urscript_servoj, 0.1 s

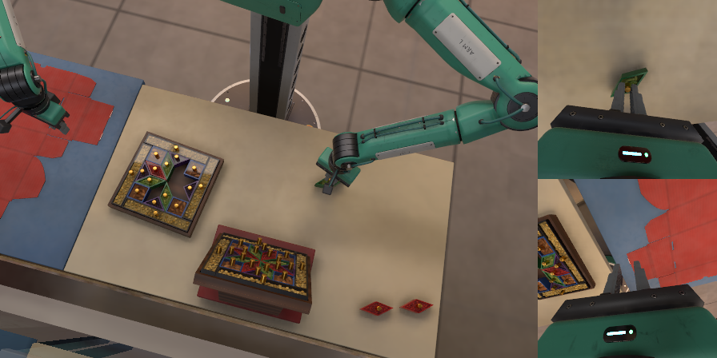R joints 83 65 -107 102 -98 68 -136, 531 -406 153, 0 0 -100, -8 -100 0, 24. L joints 70 67 -118 123 52 -58 52, 356 337 44, 1 1 -100, -29 -96 -1, 11. Torso joints 789. Base. Camera 806 247 1139, -33 -7 -94, -35 93 5
servoj([1.4549, 1.1423, -1.8742, 1.7883, -1.7144, 1.1794, -2.3814]) # right
rq_move(200) # right
servoj([1.2144, 1.1770, -2.0636, 2.1401, 0.9142, -1.0046, 0.9073]) # left
rq_move(230) # left
set_torso([0.789])
set_base([0.000, 0.000, 0.0000])

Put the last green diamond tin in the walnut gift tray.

servoj([1.4567, 1.1436, -1.8735, 1.7897, -1.7134, 1.1814, -2.3819]) # right
servoj([1.2873, 1.2071, -2.0714, 2.1938, 0.9739, -1.0447, 0.8855]) # left
rq_move(255) # left
set_torso([0.788])
set_base([0.000, 0.000, 0.0002])
